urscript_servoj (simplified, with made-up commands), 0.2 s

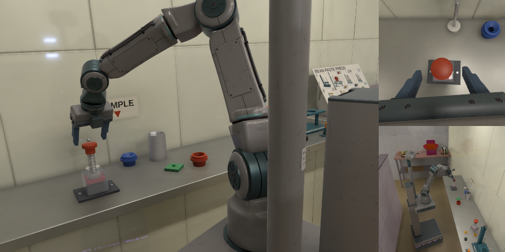R joints 32 20 63 110 -51 45 -113, 573 136 191, 50 -6 -86, -14 -99 -1, 76. Torso joints 528. Base. Camera -257 528 423, 69 -69 -24, -72 -70 -6
servoj([0.5530, 0.3420, 1.0991, 1.9195, -0.8956, 0.7822, -1.9799])
rq_move(78)
set_torso([0.528])
set_base([0.000, 0.000, 0.0000])

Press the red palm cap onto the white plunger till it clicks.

servoj([0.6638, 0.2325, 1.1992, 1.9369, -0.7507, 0.7954, -2.0737])
set_base([0.000, 0.000, 0.0002])
